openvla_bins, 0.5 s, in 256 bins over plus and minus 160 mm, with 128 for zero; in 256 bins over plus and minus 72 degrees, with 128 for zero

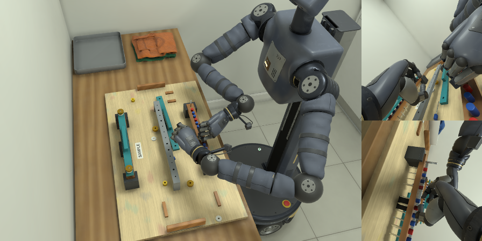R 73 48 1366, -80 17 58, -33 67 -66, 9, tips 18 30 106, 18 64 107, 6 44 74, -10 40 66, -22 39 59. L -4 63 1300, -41 7 91, 38 92 11, 9, tips 17 -30 107, 18 -64 108, 6 -43 74, -10 -40 66, -21 -40 59. Base. Camera 1143, 1 -67 -75

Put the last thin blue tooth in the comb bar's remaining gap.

115 73 144 135 154 127 23 128 128 128 128 128 128 128 128 128 128 128 128 128 128 128 126 135 132 106 137 167 23 128 128 128 128 128 128 128 128 128 128 128 128 128 128 128 128 128 128
